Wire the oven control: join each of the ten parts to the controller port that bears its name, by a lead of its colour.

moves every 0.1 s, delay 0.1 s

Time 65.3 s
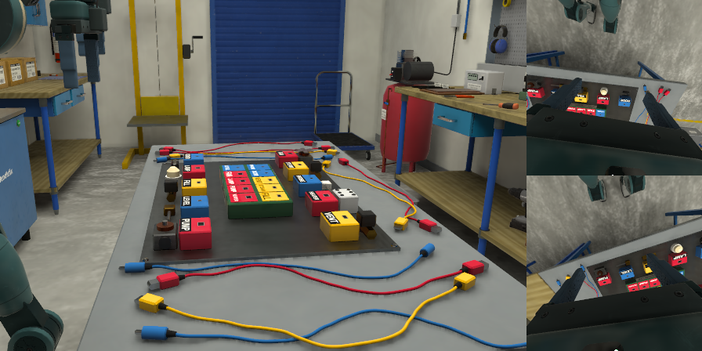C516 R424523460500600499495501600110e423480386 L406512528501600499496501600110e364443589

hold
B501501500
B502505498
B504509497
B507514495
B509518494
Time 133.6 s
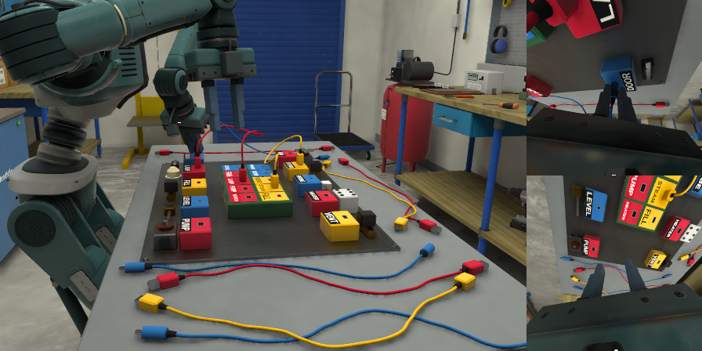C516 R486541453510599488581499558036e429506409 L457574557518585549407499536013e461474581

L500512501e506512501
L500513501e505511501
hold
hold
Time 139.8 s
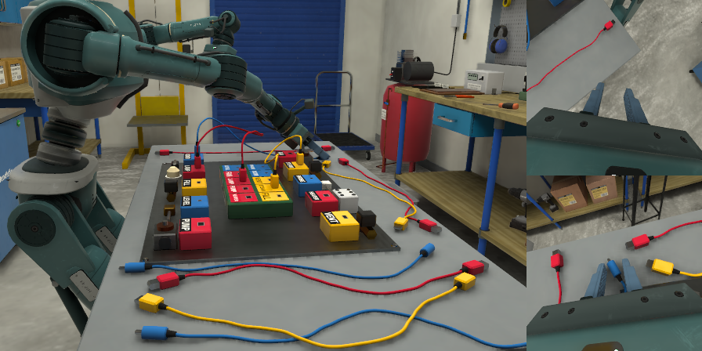C516 R546585587576564512517500401029e481523514 L456540649471590469427500568036e398503675

hold
R500502500501500500471
hold
hold
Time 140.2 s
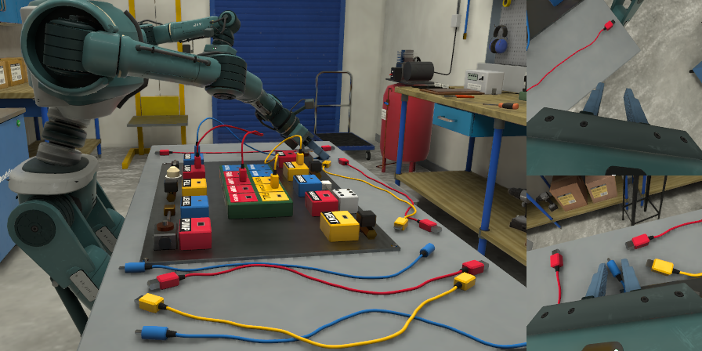C516 R546585587575565512517500401018e481523514 L456540649471590469427500568036e398503675

hold
hold
hold
hold
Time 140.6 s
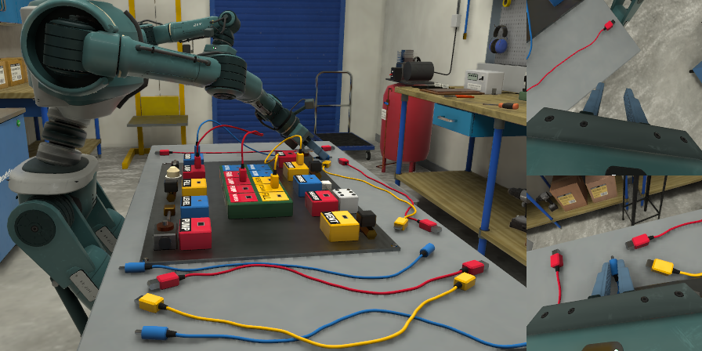C516 R546585587575565512517500401013e481523514 L456540649471590469427500568036e398503675

hold
hold
hold
R500488499499502507500
R499473497498505514500
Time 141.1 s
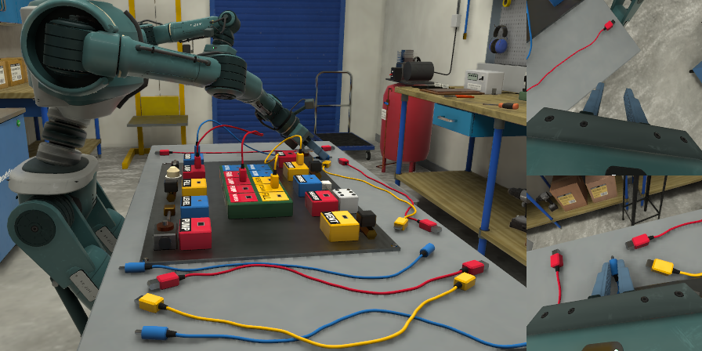C516 R546583587573568511515500401013e481522515 L456540649471590469427500568036e398503675

R496460493498506517500
R491456488498505517500
R489455481498505517500
R486458476498506517500
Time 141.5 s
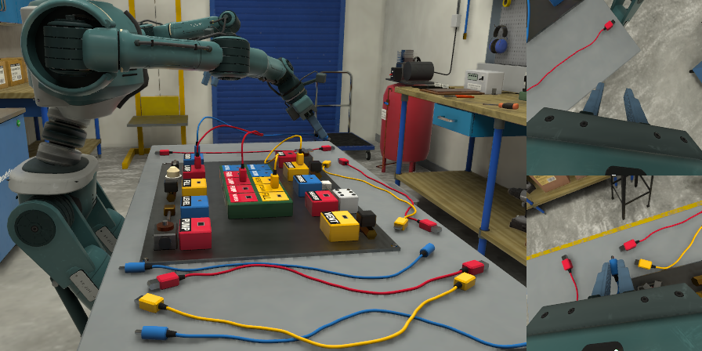C516 R543564582554584503507500400013e483511512 L456540649471590469427500568036e398503675

R482462470498506518500
R480466466499506518500
R479471462499506517500
R477476459499506517500
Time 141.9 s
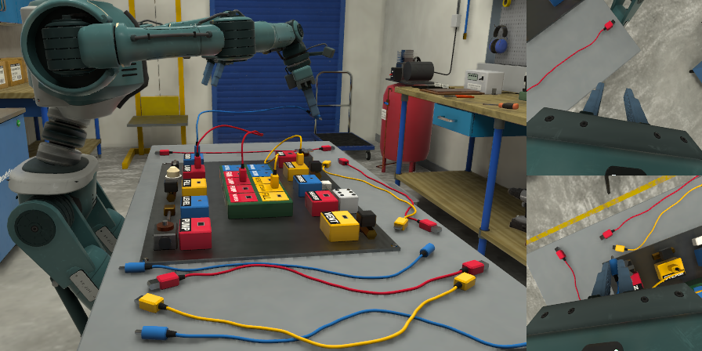C516 R534549567530595498498499400013e487502501 L456540649471590469427500568036e398503675

R475481457500506518500
R474484456500507518500
R474489455500507517500
R474493454501506517500e499499458
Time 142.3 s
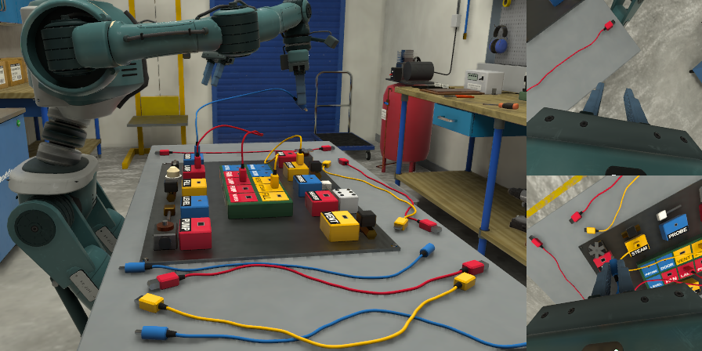C516 R523542549505600498489498401013e488501484 L456540649471590469427500568036e398503675

R473499454502507518500e496500455
R473504454502507518500e493499455
R474511455502507518500e491501457
R475519457502507518500
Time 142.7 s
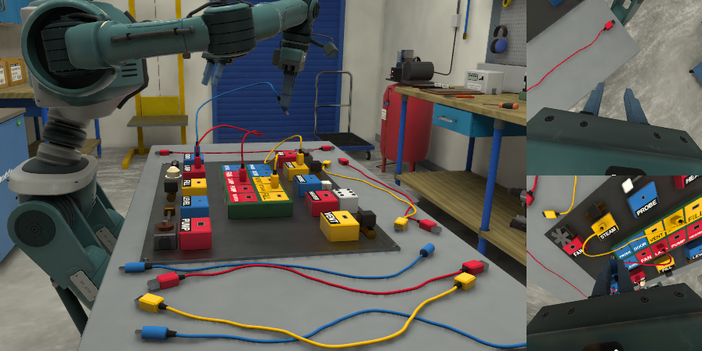C516 R511543529478598503480498402013e485500464 L456540649471590469427500568036e398503675

R479531464503507517500
R484540473503506517500
R490542484504506517500
R496539493504507517500
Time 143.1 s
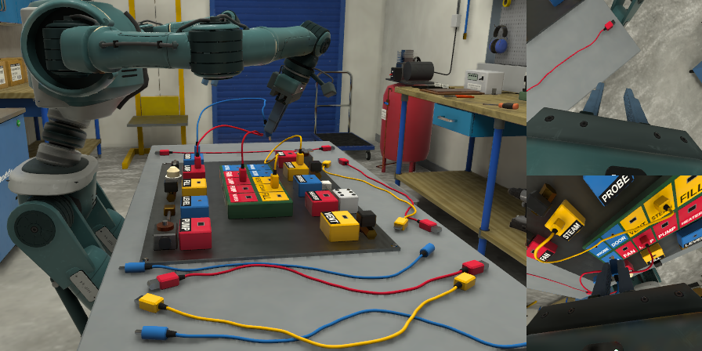C516 R504558517454588511471497404013e482511453 L456540649471590469427500568036e398503675

R499532498504507516500
R499524500505506515500
R499513500503504509500
hold
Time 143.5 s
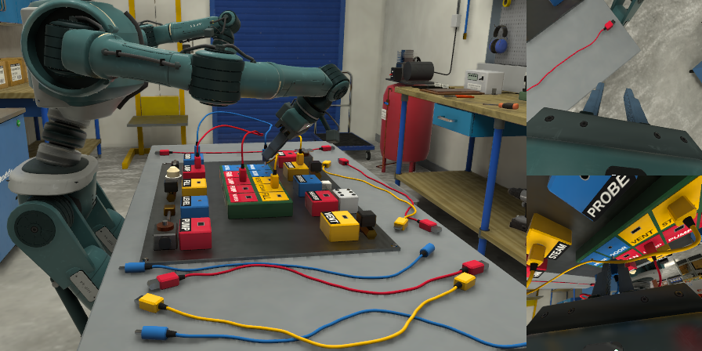C516 R503569516438576521463496407013e482520455 L456540649471590469427500568036e398503675

hold
hold
hold
hold
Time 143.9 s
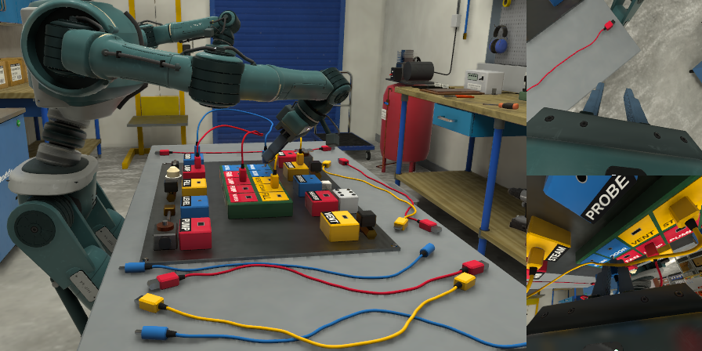C516 R503569516438576521463496407013e482520455 L456540649471590469427500568036e398503675

hold
hold
hold
R502504500
R503507500
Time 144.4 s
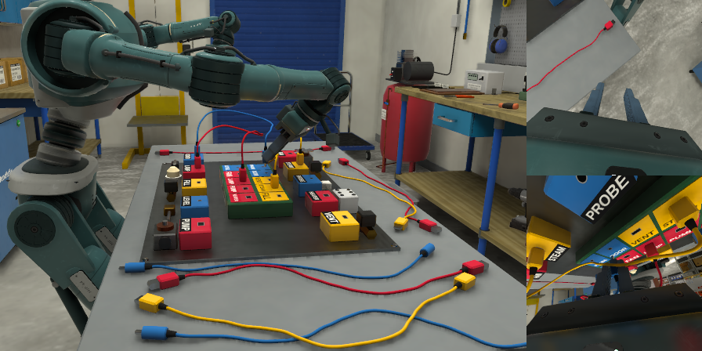C516 R503570516439576521463496407013e482520455 L456540649471590469427500568036e398503675

R502508500
R500508500
R499511500
R500513500
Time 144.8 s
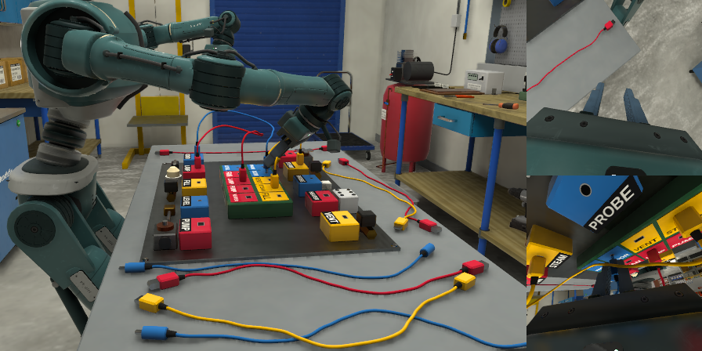C516 R504574516439576521463496407013e482522456 L456540649471590469427500568036e398503675

R500509500
R500506500500500499500
hold
hold
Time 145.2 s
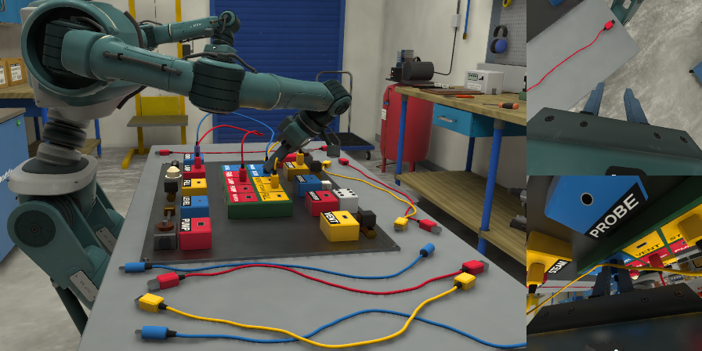C516 R504575516439576521464496407013e482523457 L456540649471590469427500568036e398503675

R500508500
R500512500
R500512500
hold
hold
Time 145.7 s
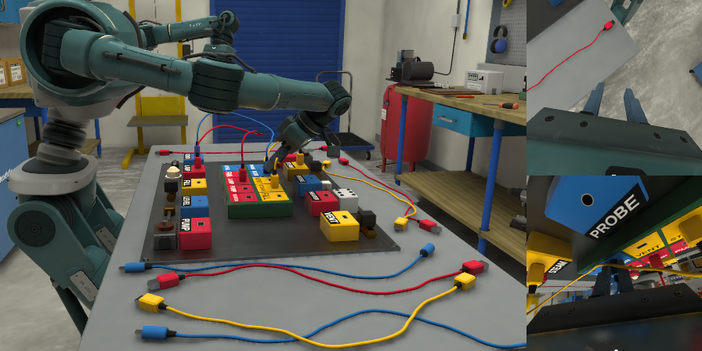C516 R504575516438576521464496407013e482523457 L456540649471590469427500568036e398503675

hold
R500505500
R500499500
R500498500
hold
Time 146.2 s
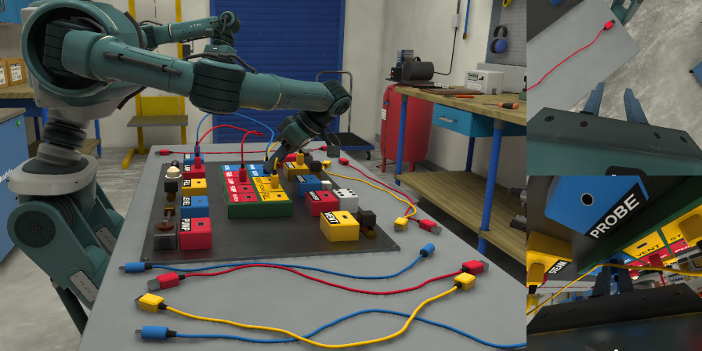C516 R504575516439576521464496407013e482523457 L456540649471590469427500568036e398504675

hold
hold
R500498500500500500510
R500498500500500500508
hold
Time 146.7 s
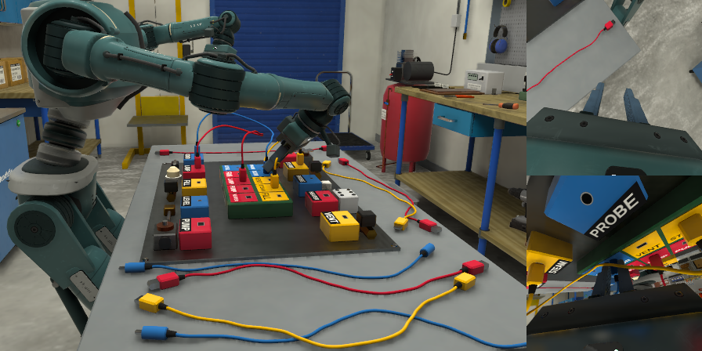C516 R504575517439577521463496407021e482522456 L456540649471590469427500568036e398503675

hold
R500498500 L499501498500501500500
R500485500 L492503486497505503500
R500470500500500499500 L484505472494510506500
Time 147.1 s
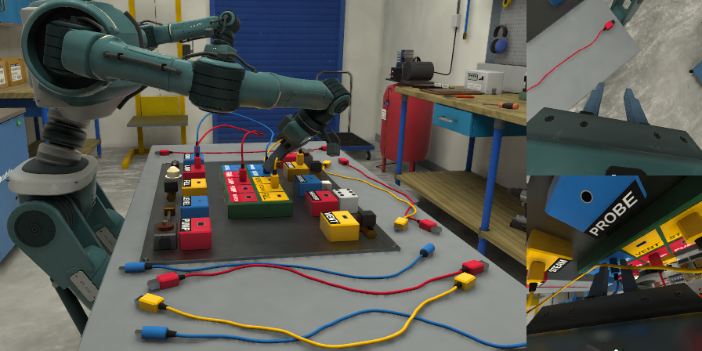C516 R504574516439577521463496407021e482521456 L455540648470590469428500569036e398504675

R500459499498499493500 L479510462493513508500e506498499
R500453498495497487500 L477515458493513509500e508497499
R500449497494496484500 L476519457493512509500
R499450496494495484500 L476522458493512509500
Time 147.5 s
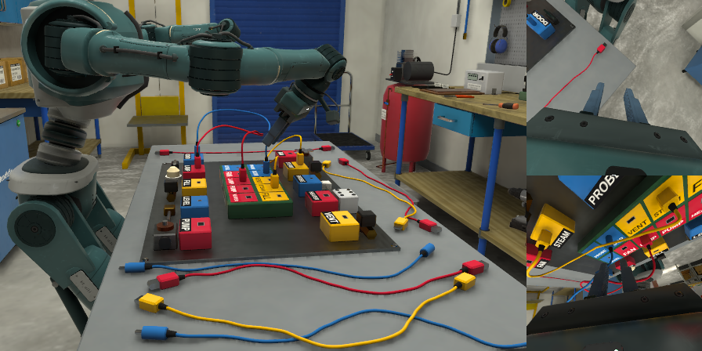C516 R504555516450585515465497406021e481509452 L446545631453582468442499582036e402503675

R498452489495493485500e493463490 L477525459494512509500
R496455481495491485515e489460487 L477527459495512509500
R492467470496490485500e480467475 L478529461495512510500
R489481459497489486500e474480466 L479531463495512510500
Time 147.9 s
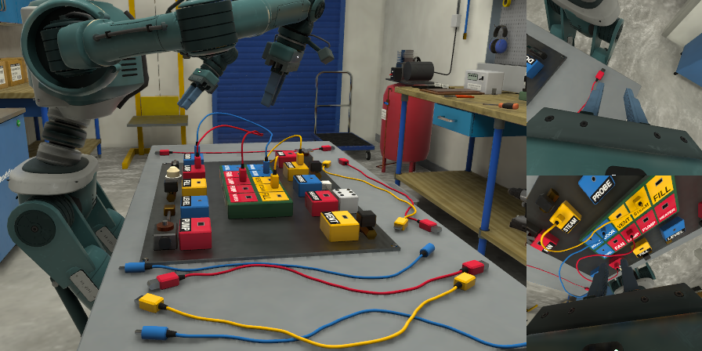C516 R502534510471596504476497403032e476494445 L436557613436572472459499591036e414505673

R489493453498488488500e470495461 L482532466496512510500
R488502452499487488500e467505460 L485533472497512510500
R488507452499486488500 L490530482497512510500
R488509452500486489500 L494525489497511509500
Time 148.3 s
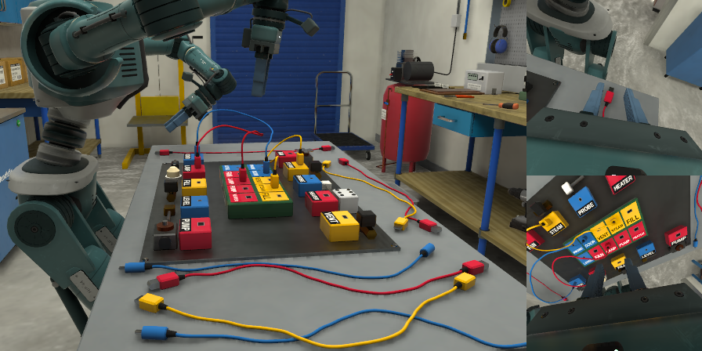C516 R497532489490600498494497400036e461494427 L428571600421558482477499597036e433512665

R488511453501486490500 L498515495499507505500
R488511453501485491500
R488511454501485491500
R489511457502485491500
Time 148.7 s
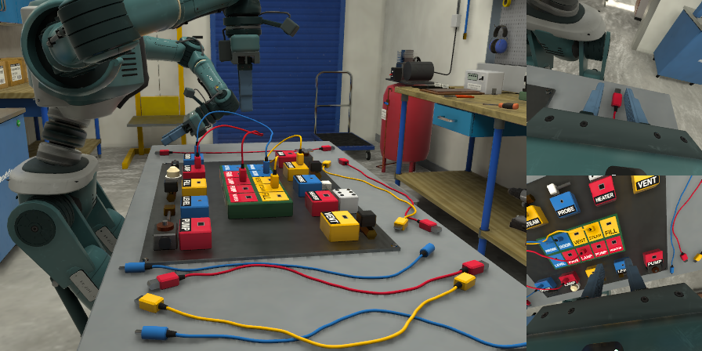C516 R492537468506600499516498401036e439503412 L428577598416553488486500599036e438515661

R490510462502484492500
R492508470502485493500
R495504483501491496500
R499501495500497499500
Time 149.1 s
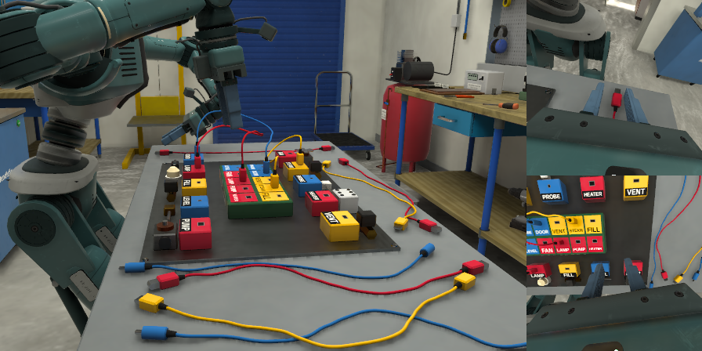C516 R487541453517598506537499407036e420508407 L428576598416553488486500599036e438515662

R501500500
hold
hold
hold
hold
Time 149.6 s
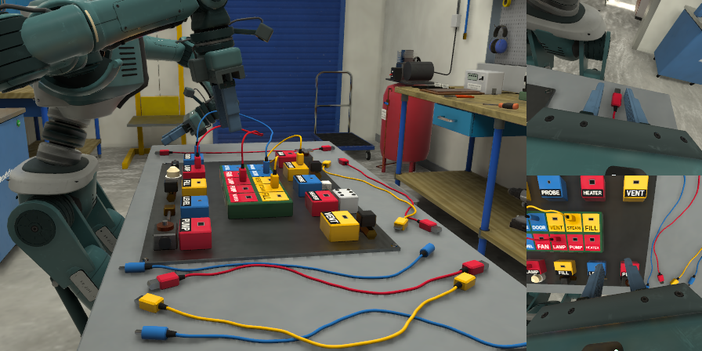C516 R487541453517598506538499408036e420508407 L428576598416553488486500599036e438515662

L498510505500500500493
L497519510
L498520508
L499516504500499500500
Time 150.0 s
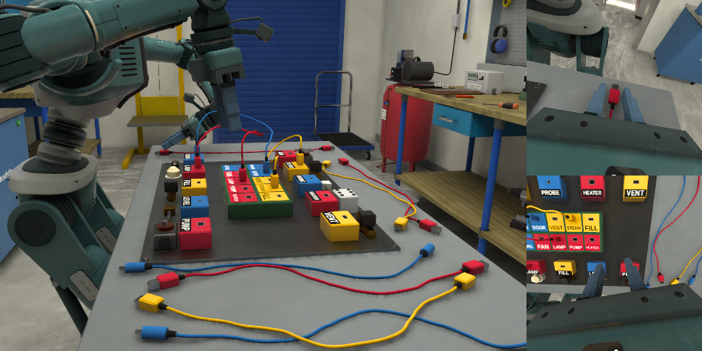C516 R487541453517598506538499408036e420508407 L427583600416553488485500599029e436517662

L500511501
L500506500
hold
L500502500
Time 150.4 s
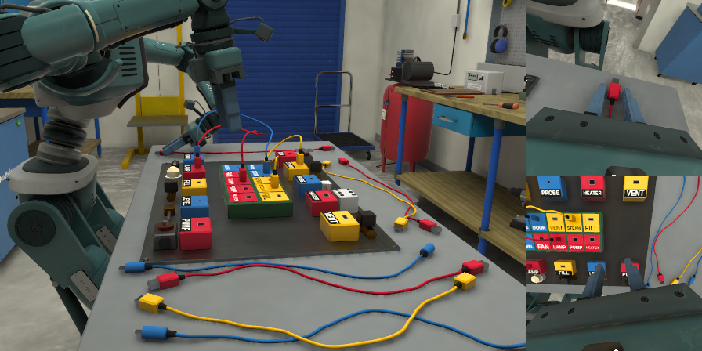C516 R487541453517598506538499408036e420508407 L427585601416553487485500599029e436519662

L500502500500500500471
hold
hold
hold
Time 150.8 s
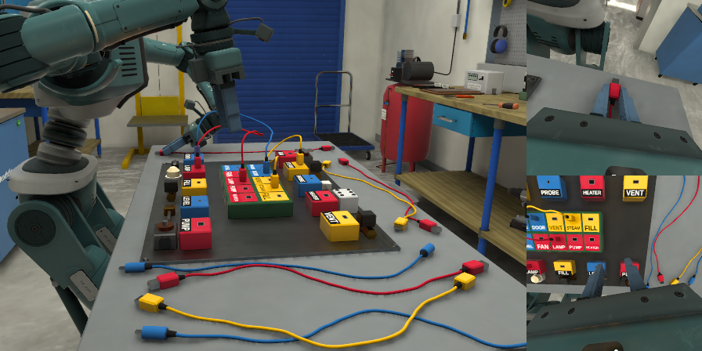C516 R487541453517598506538499408036e420508407 L427585600416552486484501599018e437519662

hold
hold
L500487501502501493500
L502471498503501486500e488475511
L507459491502500484500e491469508
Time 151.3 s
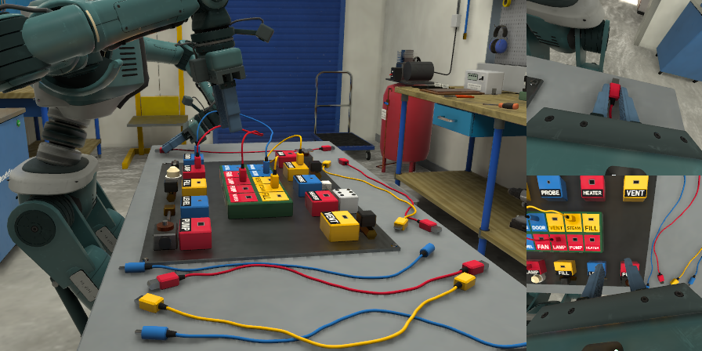C516 R487541453517598506538498408036e420508408 L427579600422561488485500599018e434514664

L511455484502500485500
L516456477502500485500
L521459471502500485500
L524464466502500486500
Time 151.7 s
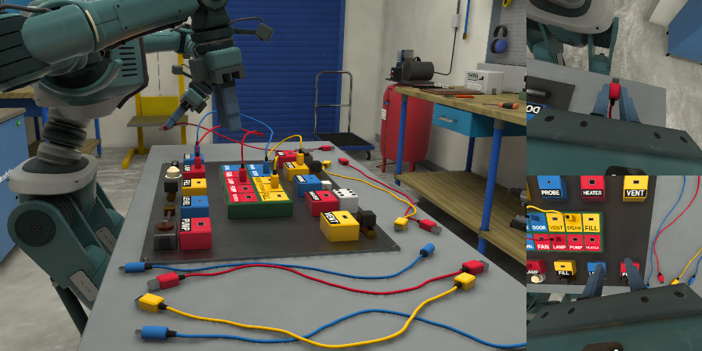C516 R487541453517598506538498408036e420508408 L434560590439579491485500599018e437502662

L526469463502500486500e528471474
L528474461502500485500e529470467
L530478459502500484500e528474464
L531482458502499484500e526477461
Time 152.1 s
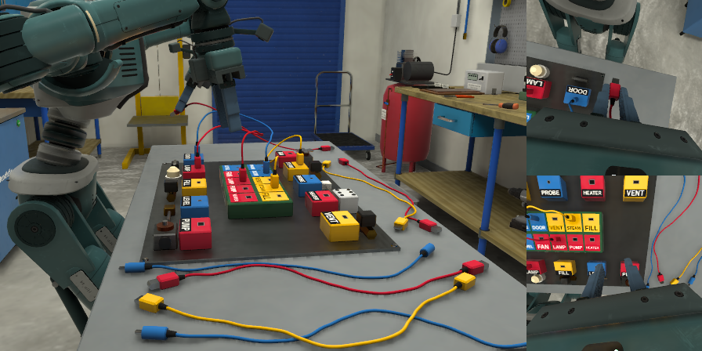C516 R487541453517598506538498408036e420509408 L446548573458591494486499599018e450489648

L531485457502499485500e523476459
L531489457502500485500e520477456
L532491456502500484500e517480455
L533494456502500484500e514483453
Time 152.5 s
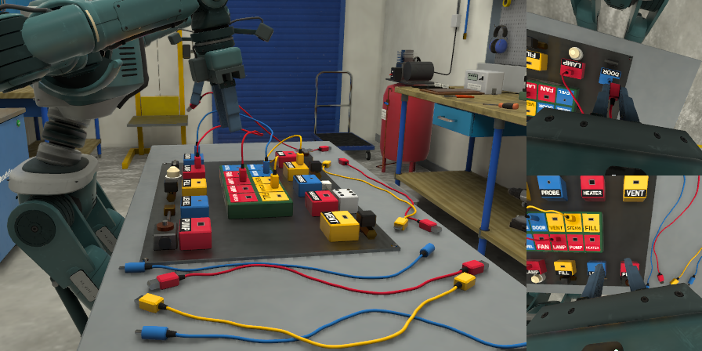C516 R487541453517598505538498408036e420508408 L460542554480598498485499599018e459479629

L533497456502500484500e511486452
L533501456502500484500e508489451
L533504456502500484500e506492451
L533510456502501484500e504496450
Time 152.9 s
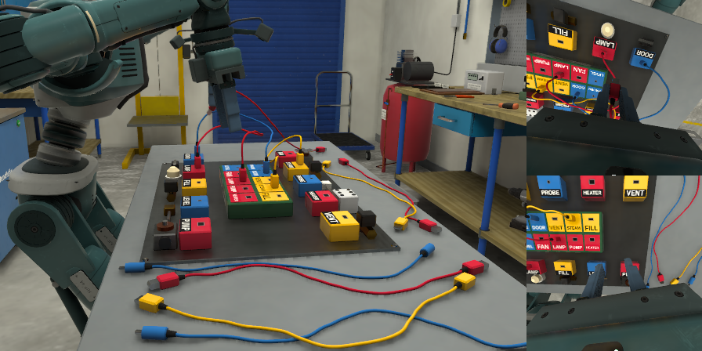C516 R487541453517598506538498408036e420509408 L474542534504600502485499599018e463474607

L532516458502501484500
L529526463502500484500
L524535470502500484500
L516540481502500484500
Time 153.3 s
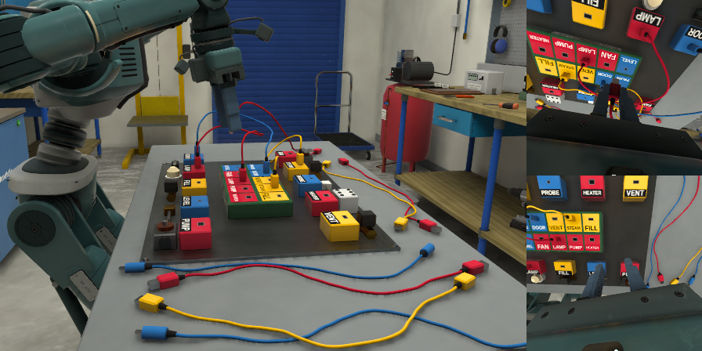C516 R487541453517598506538498408036e420509408 L485551518524597505485499599018e464476590

L509541491502500484500
L504535498502501484500e499511478
L502525501502501485500e500512484
L500513501501500491500e501510491
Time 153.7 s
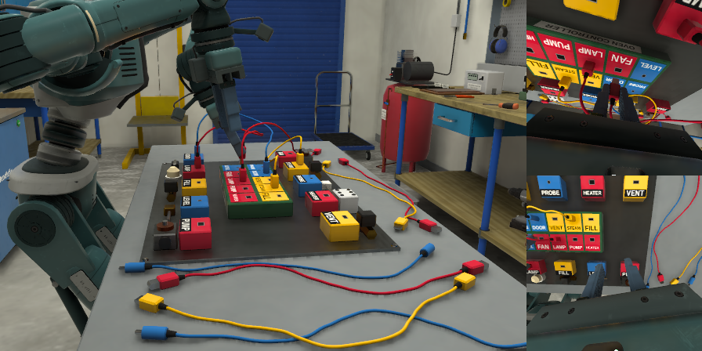C516 R487541453517598506538499408036e420509408 L489567514549587508485500599018e463482575

hold
hold
L500500500
hold
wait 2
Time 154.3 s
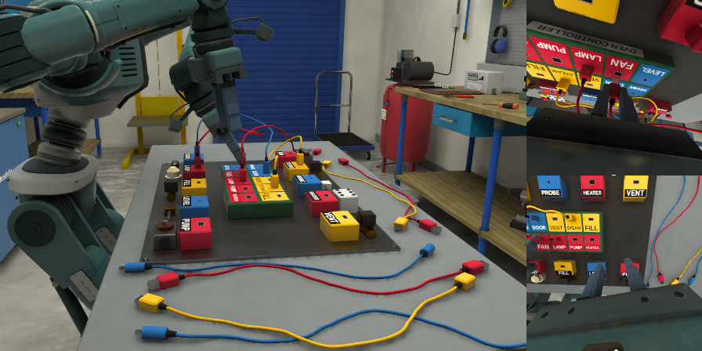C516 R487541453517598506538499408036e420509408 L489568514551586508485500599018e463483575

L498502501500501499500e502504502
L496504502e503506503
L497505502e504509503
L499507500e504511502
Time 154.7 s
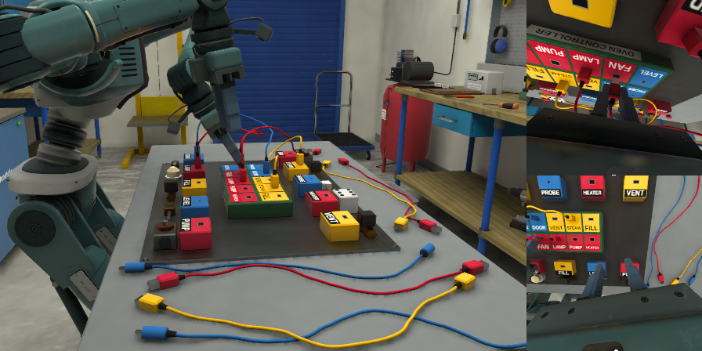C516 R487541453517598506538499408036e420509408 L488570515552585508486500599018e465486576

L500511500e505516501
L500513500e506520502
L500509500e504513502
Le502506502
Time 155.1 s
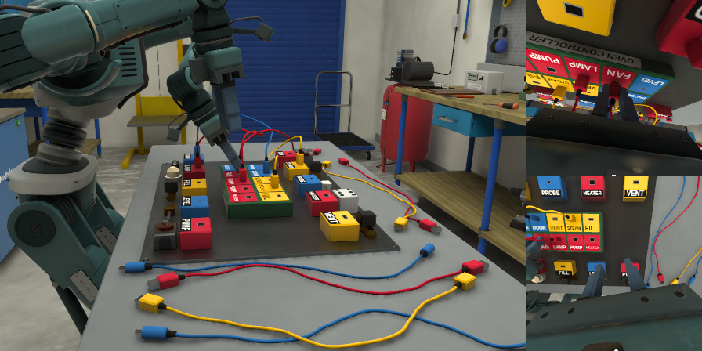C516 R487541453517598506538499408036e420509408 L488574515552585508485500599018e466491577

hold
hold
R500500500 L500510500e503513502
L500516500e505522504
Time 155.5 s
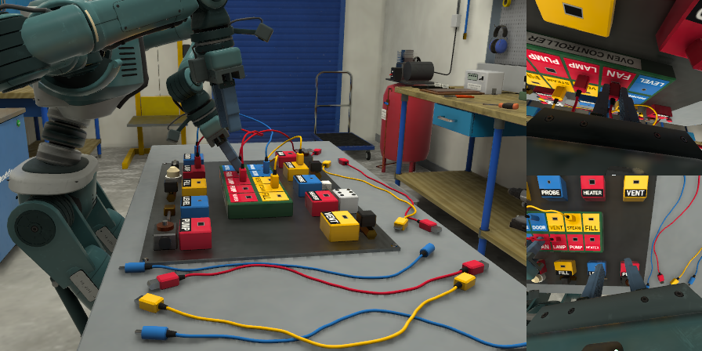C516 R487541453517598506538498408036e420509407 L488574515553585508485500599018e467494577

L500515500
hold
hold
hold
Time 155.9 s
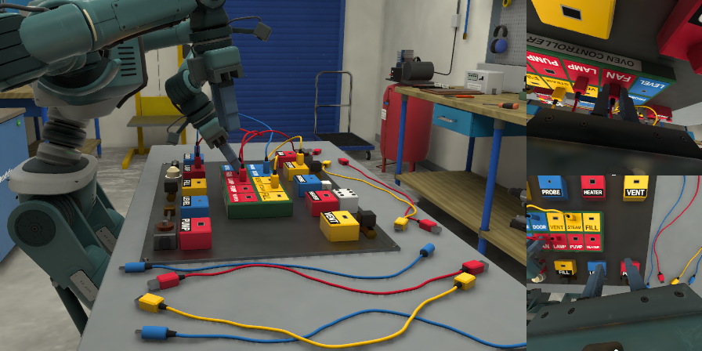C516 R487541453518598505538498408036e420508408 L488574515554584508485500599018e468496578

hold
L500507500e502509503
L500500500e504513509
L500499500
hold
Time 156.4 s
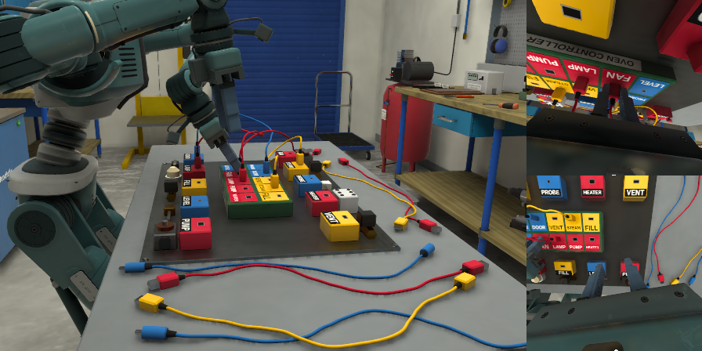C516 R488541453517598506538499408036e420509407 L488574515552585508485500599018e469500580

hold
hold
L500499500500500500510
L500499500500500500507
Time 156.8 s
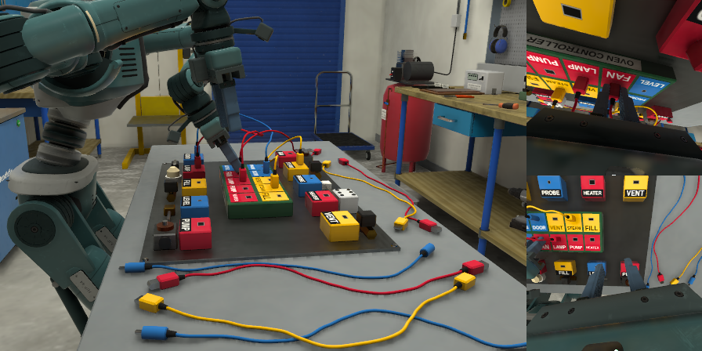C516 R487541453517598506538499408036e420509408 L488574515552585508486500599019e469500580

hold
hold
L500497500
L500484500
L500470500500500501500
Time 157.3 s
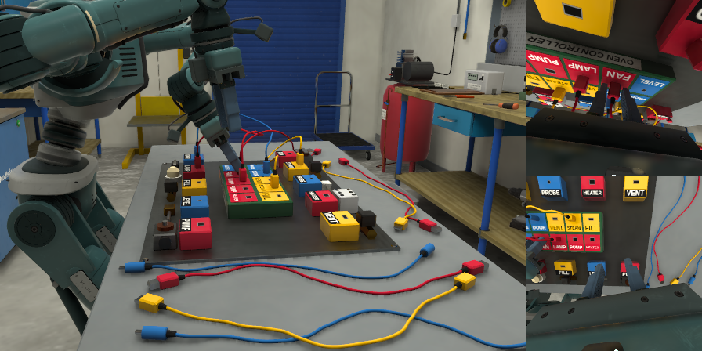C516 R487541453517598506538499408036e420509408 L488573515552585508486500599025e469498581

L499459501499498507500
R501500503 L499453502498495513500
R506497515501498498500 L500451504497491515500
R511494530502496495500 L499451508497489514500
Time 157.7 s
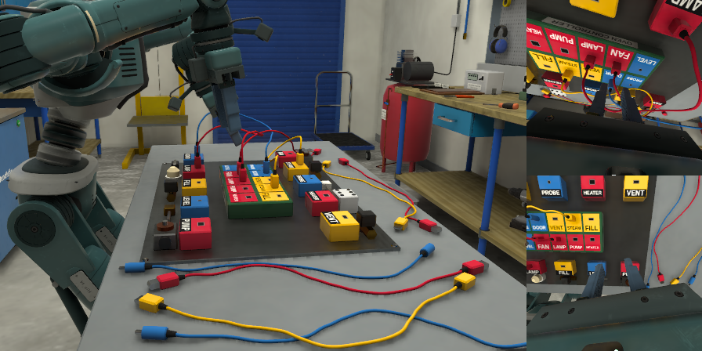C516 R488541454518598506538499408036e422508408 L487554515540591508480500598025e468490586

R515492541503496494500 L496454517496487513500
R517492547503497494500 L494460527496485511511
R518493550503497494500 L492470536497484509500
R518494551504496494500 L490480543497484508500
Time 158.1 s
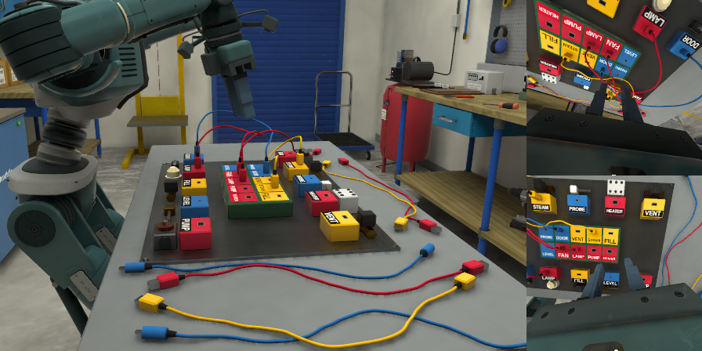C516 R495537473526596511543498410036e437504412 L485534525520598508460500592035e467484597

R517495551504496494500e537487517 L489488547496483507500
R518496550504496494500e536486520 L489494548496483507500
R518497550504496494500 L488498549496483506500
R518498550504497494500 L488501549496483505500
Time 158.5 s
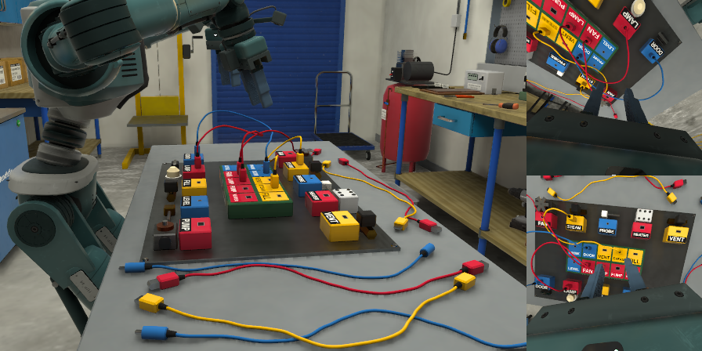C516 R503535495534593518548499413036e454499421 L480529545508600505438501579036e465485619

R518499550504497494500 L489502549497482505500
R518500550504496494500 L489503549497482505500
R517501550504496494500 L489504549496482504500
R517501550504496494500e528496535 L489504549496483503500
